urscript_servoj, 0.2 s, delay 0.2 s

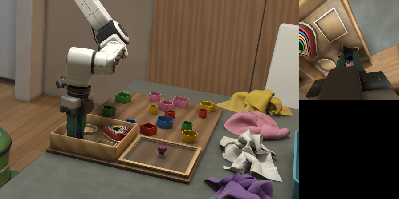R joints -17 42 85 91 -42 -94 -60, 658 -285 50, 0 0 -100, -16 -99 0, 26. Torso joints 504. Base. Camera 1384 -1466 643, -37 87 -32, 90 42 11
servoj([-0.3013, 0.7340, 1.4904, 1.5803, -0.7342, -1.6321, -1.0524])
rq_move(185)
set_torso([0.504])
set_base([0.000, 0.000, 0.0000])

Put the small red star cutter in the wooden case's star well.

servoj([-0.3013, 0.7331, 1.4913, 1.5786, -0.7334, -1.6300, -1.0515])
rq_move(145)
set_base([0.000, 0.000, 0.0003])
